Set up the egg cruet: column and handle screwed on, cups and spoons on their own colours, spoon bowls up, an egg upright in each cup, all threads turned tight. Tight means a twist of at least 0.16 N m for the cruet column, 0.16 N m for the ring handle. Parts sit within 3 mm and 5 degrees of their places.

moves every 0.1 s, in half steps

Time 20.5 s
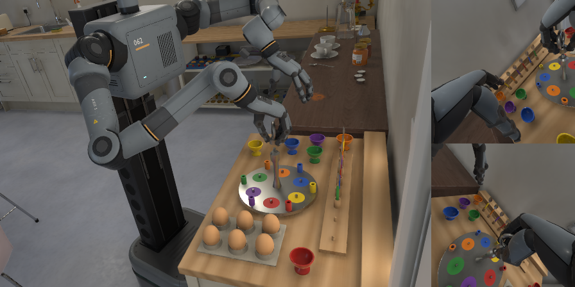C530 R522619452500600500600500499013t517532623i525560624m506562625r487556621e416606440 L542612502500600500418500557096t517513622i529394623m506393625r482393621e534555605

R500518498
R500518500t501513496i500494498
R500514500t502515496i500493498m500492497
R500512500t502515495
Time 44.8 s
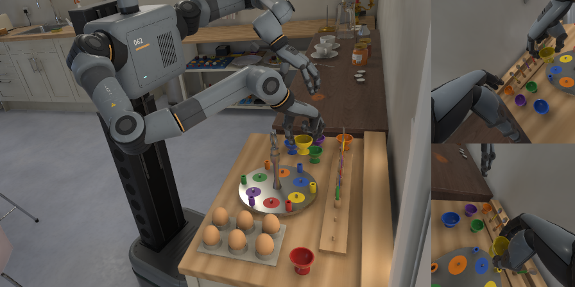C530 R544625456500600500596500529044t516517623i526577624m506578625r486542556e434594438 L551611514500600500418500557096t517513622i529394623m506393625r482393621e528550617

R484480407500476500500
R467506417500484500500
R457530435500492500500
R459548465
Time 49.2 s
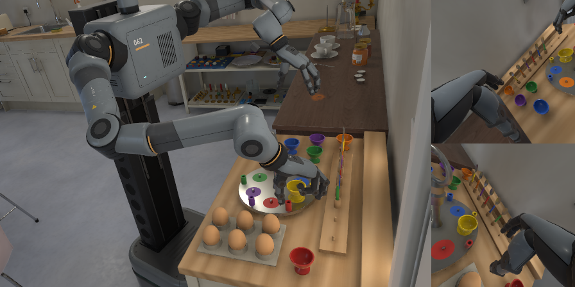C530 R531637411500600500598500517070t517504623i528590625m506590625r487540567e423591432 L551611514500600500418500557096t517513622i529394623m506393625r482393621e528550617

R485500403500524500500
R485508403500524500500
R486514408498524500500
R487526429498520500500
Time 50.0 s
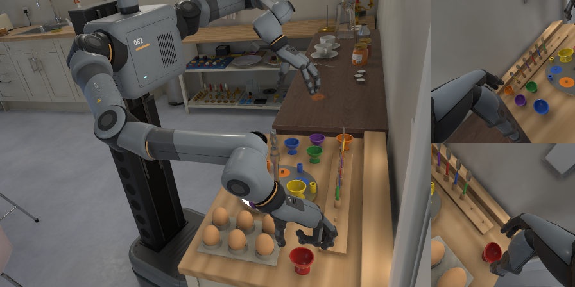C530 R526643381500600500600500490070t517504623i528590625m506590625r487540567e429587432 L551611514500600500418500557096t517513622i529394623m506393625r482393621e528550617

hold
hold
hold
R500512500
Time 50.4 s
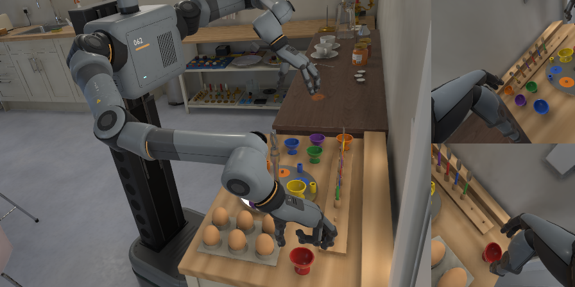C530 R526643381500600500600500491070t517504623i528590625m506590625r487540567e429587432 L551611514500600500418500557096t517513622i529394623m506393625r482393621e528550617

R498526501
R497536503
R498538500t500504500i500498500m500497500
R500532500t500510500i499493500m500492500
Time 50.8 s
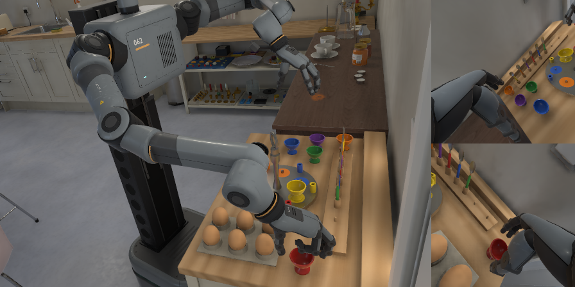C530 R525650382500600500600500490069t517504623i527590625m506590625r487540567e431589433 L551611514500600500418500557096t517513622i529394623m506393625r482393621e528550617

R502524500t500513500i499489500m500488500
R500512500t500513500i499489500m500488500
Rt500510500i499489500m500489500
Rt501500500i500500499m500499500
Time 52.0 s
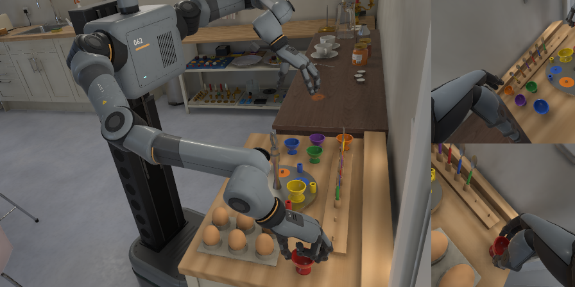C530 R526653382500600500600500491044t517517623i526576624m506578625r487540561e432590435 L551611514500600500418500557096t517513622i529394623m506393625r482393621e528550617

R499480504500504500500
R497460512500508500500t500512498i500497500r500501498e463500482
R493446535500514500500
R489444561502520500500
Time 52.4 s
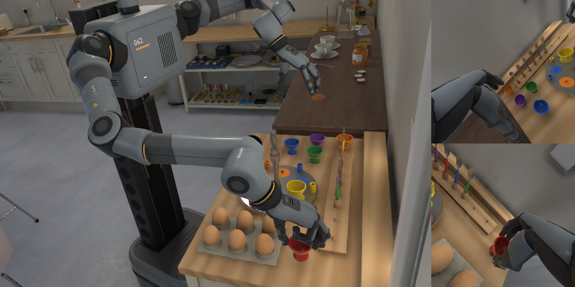C530 R525645387500600500598500482044t516517623i526577624m506578625r487541558e425590432 L551611514500600500418500557096t517513622i529394623m506393625r482393621e528550617

R486448579500522498500r500501498
R486454589500524498500
R486462596502524500500
R486466596502524500500
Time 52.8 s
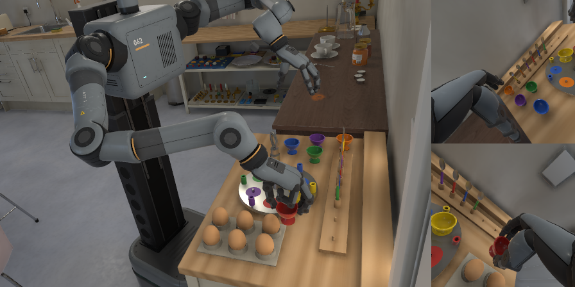C530 R522636403500600500594500467044t516518623i526577624m506578625r487542557e412596431 L551611514500600500418500557096t517513622i529394623m506393625r482393621e528550617

R486472596502524500500
R484478597502524500500
R484484597500522500500
R485492591500522500500
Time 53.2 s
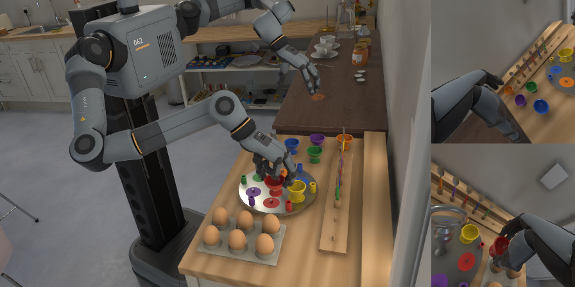C530 R518631423500600500587500451044t516518623i526577624m506578625r487542556e408601434 L551611514500600500418500557096t517513622i529394623m506393625r482393621e528550617

R489506576502518500500
R493516554502514500500
R497514528
R500506508
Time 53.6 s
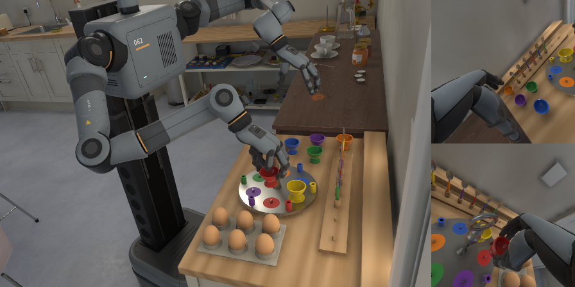C530 R516633435500600500581500442044t516518623i526577624m506578625r487542556e409606439 L551611514500600500418500557096t517513622i529394623m506393625r482393621e528550617

R500502500
hold
R500502500
R500514500501500504500
R500530502500502508500
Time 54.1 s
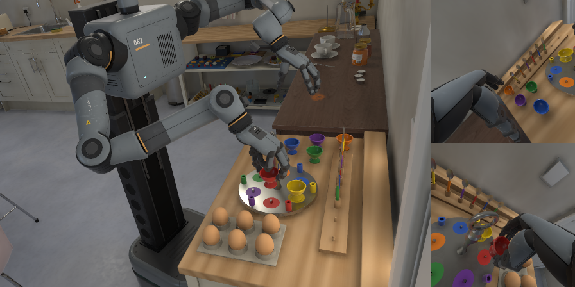C530 R516634435500600500581500442044t516518623i526577624m506578625r487542556e409606439 L551611514500600500418500557096t517513622i529394623m506393625r482393621e528550617

R500544502
R500552500
R498548500
R498538500
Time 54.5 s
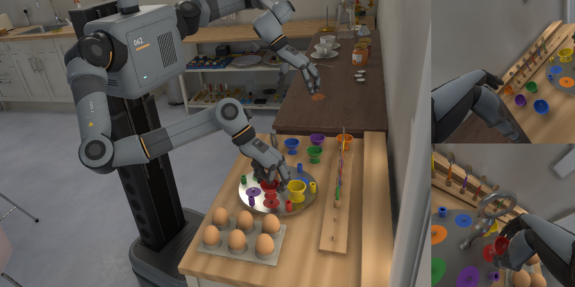C530 R516644435496600500581503441044t516518623i526577624m506578625r487542556e409608441 L551611514500600500418500557096t517513622i529394623m506393625r482393621e528550617

R500528500
R500522500
R500516500
R500510500
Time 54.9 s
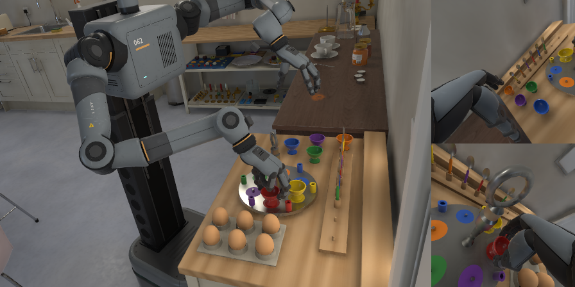C530 R516650435496600500581503441044t516518623i526577624m506578625r487542556e408610442 L551611514500600500418500557096t517513622i529394623m506393625r482393621e528550617

R500506500
hold
hold
hold
R498500500t501505500i500498500m500496499
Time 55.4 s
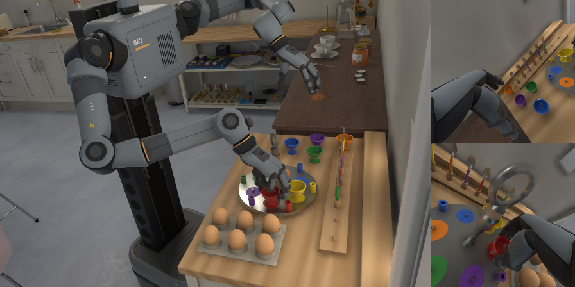C530 R516650435497600500581503441043t516518623i526576624m506578625r487542556e408610442 L551611514500600500418500557096t517513622i529394623m506393625r482393621e528550617

R498498500t500499500i500501500m500501500
R499498498
R497498495t500499500i500502500m500502500e498492491
R498500493t500498500i500503500m500502500e496492491
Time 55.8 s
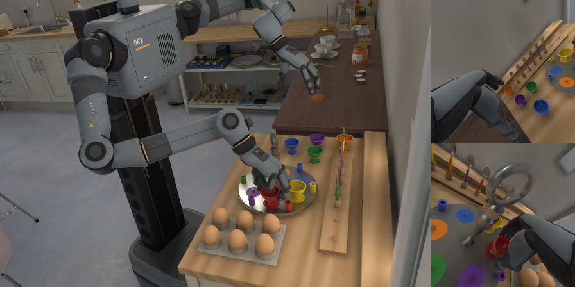C530 R516650435496600500581503441046t517516623i526577624m506580625r487542556e408609442 L551611514500600500418500557096t517513622i529394623m506393625r482393621e528550617

R496500491t500497500i500503500m500503500e497496495
Rt500491500i501508500m500508500r500499504
Rt500490500i501509500m500508500r500499505
Rr500499505
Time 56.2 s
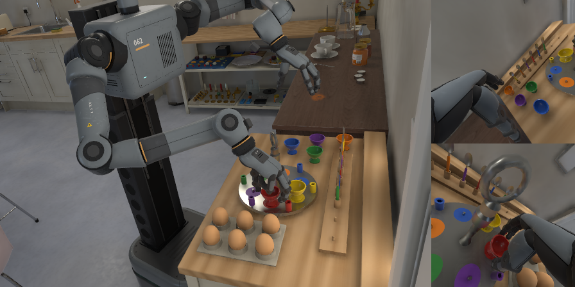C530 R515650434497600500581503441057t517511623i527583625m506585625r487541558e407609441 L551611514500600500418500557096t517513622i529394623m506393625r482393621e528550617

Rr500499506
Rr500500505
Rr500500504
Rr500500502 Lr500502500
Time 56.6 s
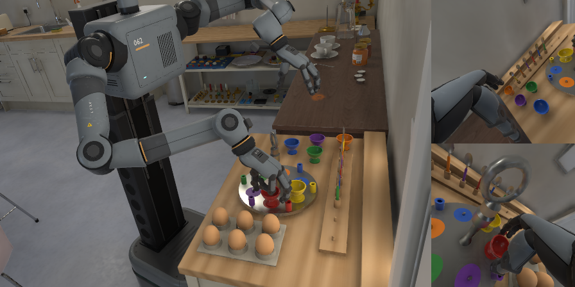C530 R515650434497600500581503441067t516505623i527588625m506589625r487540565e407609441 L551611514500600500418500557096t517513622i529394623m506393625r482393621e528550617

Lr502520501
Lr504551488
Lr505563459
Lr503546449
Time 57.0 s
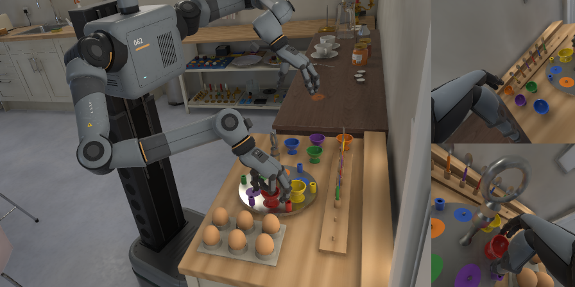C530 R515650434497600500581503441067t516505623i527588625m506589625r487540566e407609441 L551611514500600500418500557096t517513622i529394623m506393625r486442609e528550617

hold
hold
Lr500501494
R500496500 L499504498500502500500t500498501i500502501m500503500r500499496
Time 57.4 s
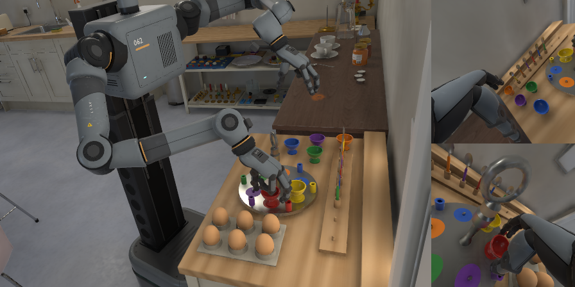C530 R515650434497600500581503441067t516505623i527588625m506589625r487540566e407609441 L551611514500600500418500557096t517513622i529394623m506393625r487461570e528550617

R494476499 L492520490500506500500t500492502i499508501m500508500
R485452494 L486542480500510500500t500489502i499511501m500512500r500499498
R465436485 L481564470500516500500t500489501i499511500m500512500
R442428475500498498500 L474582463500522500500t500495500i500504500m500505500
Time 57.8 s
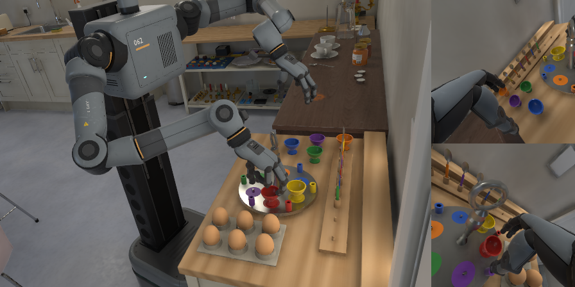C530 R512641432497600500581503441067t516505623i527588625m506589625r487540566e404607439 L548619510500600500423500564082t517503624i528405625m506404625r487460567e530554614

R427428469 L472590462498522500500t500497500i500505500m500505500
R422432468500500498500 L475590467498522500500t500496500
R418436467 L484580475500518500500
R418446467500500500500 L489564485500514500500t500483500i499508500m500508499r500500498
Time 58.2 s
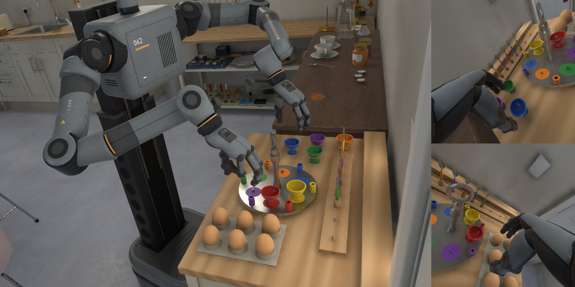C530 R498628426499600500581501442067t516505623i527588625m506589625r487540566e389601435 L544636504500600500433500574073t517499624i528410625m506409625r487460567e532565607

R429470472500500500500 L495536495498508500500t499500500i500501500m500501500r500499500
R446494478 L498512500t500502500i500499500
R470502488500500500500 Lr500500501
R491502496 L500500500500500500500
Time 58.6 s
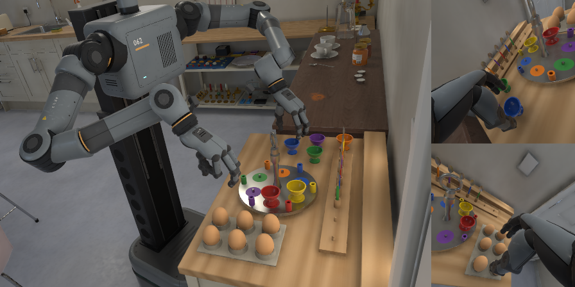C530 R484622421500600500581500442067t516505623i527588625m506589625r487540566e377598436 L543643502500600500437500577068t517495624i527411625m506411624r487459567e532567606

L502500500
hold
hold
hold
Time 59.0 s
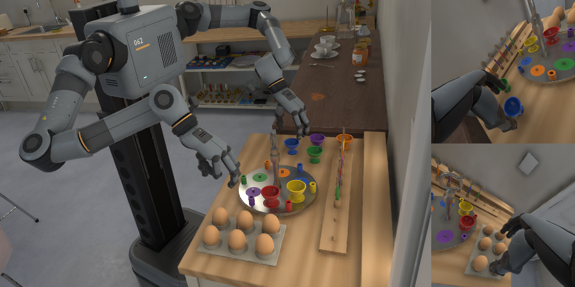C530 R484623421499600500581500442067t516505623i527588625m506589625r487540566e377598436 L543643503500600500437500577070t517497624i527410625m506410625r487460567e532567606

hold
L500498500
hold
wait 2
L497512497
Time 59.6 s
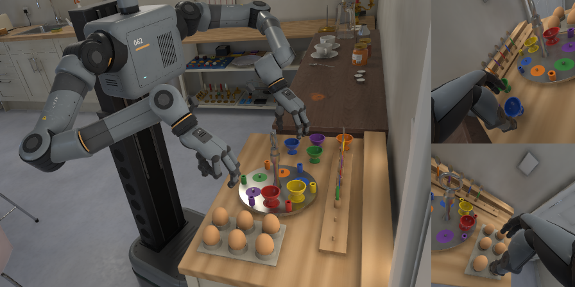C530 R484623421499600500581500442067t516505623i527588624m506589625r487540566e377598436 L543643502500600500437500577070t517497624i527410625m506410625r487460567e532567606

L496524493
L497534495
L500536498t500499500i500503500m500503500
L500532500t500494500i499508500m500508500
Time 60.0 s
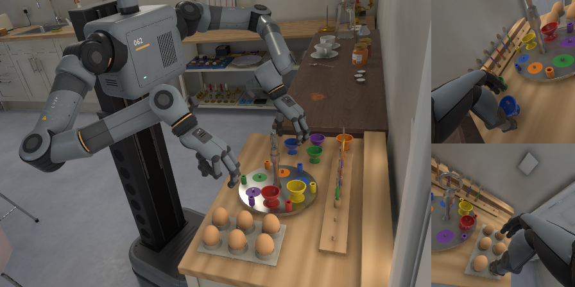C530 R484623421499600500581500442067t516505623i527588625m506589625r487540566e377598436 L542648501500600500437500577070t517497624i527410625m506410625r487460567e532571605

L500524502t500490500i499512500m500512500
L498514501t500490500i499512500m500512500
Lt500491500i499511500m500511500
Lt500491500i500505500m500505500
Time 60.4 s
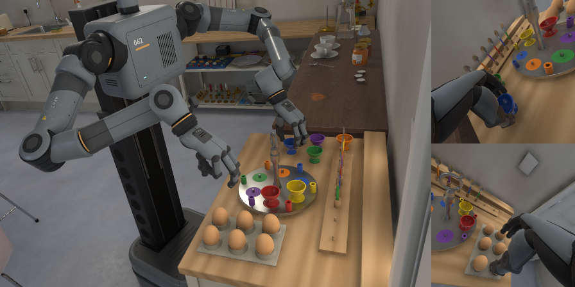C530 R484623421499600500581500442067t516505623i527588625m506589625r487540566e377598436 L542652502500600500437500577049t517488624i526423625m506422625r487460567e532573604

Lt500500499i500500499m500500499
L500500500t500495499i500501499m500501499r500500498
L500502500t501492498i500504499m500505498r500500497
Lt501490499i500505500
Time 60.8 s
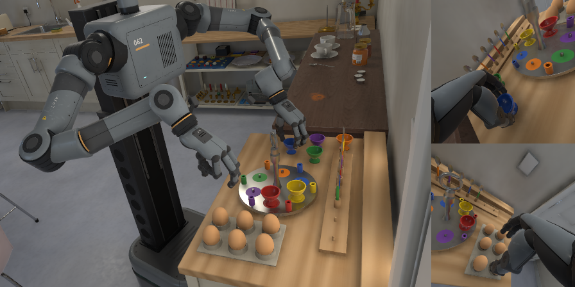C530 R484623421499600500581500442067t516505623i527588624m506589625r487540566e377598436 L542653502500600500437500577046t517486623i526424624m506423624r487460565e532573604

Lt501489499i499507500m500508499r500500497
Lr500500497
Lt501488499i499507499
L500496498r500500497
